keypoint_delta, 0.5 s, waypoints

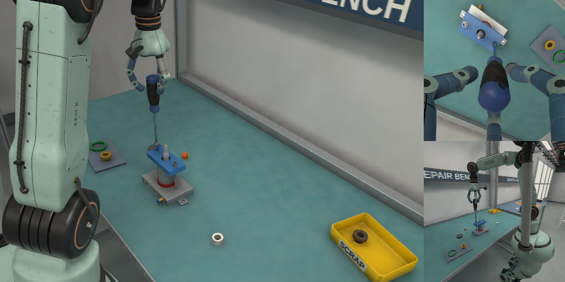R -140 417 885, 1 100 0, -67 1 74, 44, tips 0 -30 146, 26 15 146, -26 15 146. Base. Camera 1591, 2 55 83, 100 -3 0

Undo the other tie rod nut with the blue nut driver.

R501500501433501487564500511t500500500i500500500m499500500
